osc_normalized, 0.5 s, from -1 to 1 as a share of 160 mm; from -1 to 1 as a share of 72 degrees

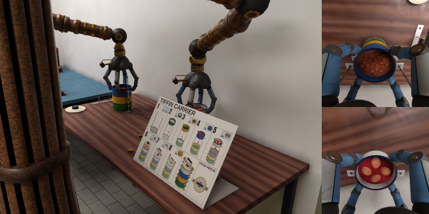R 657 -217 104, 0 0 -100, 98 19 0, 102, tips 0 -59 178, 61 0 179, 0 63 179, -61 1 178. L 666 252 126, 1 0 -100, -45 89 0, 104, tips 0 61 178, 63 0 178, -1 -63 179, -61 0 179. Base. Camera -524 -821 581, 78 53 -34, 56 -83 0

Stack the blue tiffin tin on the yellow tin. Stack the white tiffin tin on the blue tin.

[0.000, 0.000, 0.000, 0.000, 0.000, 0.000, 0.11, 0.000, 0.000, 0.000, -0.006, 0.008, -0.006, -0.006, 0.001, -0.007, 0.000, 0.000, 0.000, 0.000, 0.000, 0.000, 0.000, 0.000, 0.000, -0.34, 0.000, 0.093, 0.001, 0.086, 0.001, 0.001, 0.005, -0.087, -0.004, -0.092, 0.000, 0.001, 0.000, 0.000, 0.000]
